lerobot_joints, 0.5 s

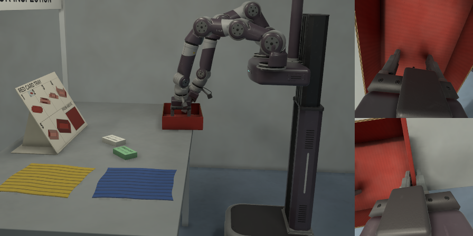R joints -14 35 66 68 35 -17 -30, 473 -126 32, 44 -6 -90, 12 -98 13, 16. L joints -12 70 5 89 55 18 -124, 475 45 18, 3 -26 -97, -99 -12 0, 70. Torso joints 782. Base. Camera 266 2084 580, 11 -96 -26, -99 -11 1
{"right_j1.pos": -13.7, "right_j2.pos": 34.6, "right_j3.pos": 66.2, "right_j4.pos": 68.4, "right_j5.pos": 34.7, "right_j6.pos": -16.8, "right_j7.pos": -30.5, "right_grip.pos": 17, "left_j1.pos": -11.8, "left_j2.pos": 70.2, "left_j3.pos": 5.3, "left_j4.pos": 89.1, "left_j5.pos": 54.8, "left_j6.pos": 17.7, "left_j7.pos": -124.4, "left_grip.pos": 75, "t1.pos": 781.9, "forward.pos": 0.0, "left.pos": 0.0, "turn_left.pos": 0.0}

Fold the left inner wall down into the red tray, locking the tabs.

{"right_j1.pos": -14.6, "right_j2.pos": 36.3, "right_j3.pos": 64.2, "right_j4.pos": 69.8, "right_j5.pos": 37.9, "right_j6.pos": -18.0, "right_j7.pos": -33.3, "right_grip.pos": 11, "left_j1.pos": -13.2, "left_j2.pos": 65.2, "left_j3.pos": 3.3, "left_j4.pos": 92.4, "left_j5.pos": 49.8, "left_j6.pos": 19.6, "left_j7.pos": -116.6, "left_grip.pos": 75, "t1.pos": 781.3, "forward.pos": 0.2, "left.pos": 0.2, "turn_left.pos": 0.0}
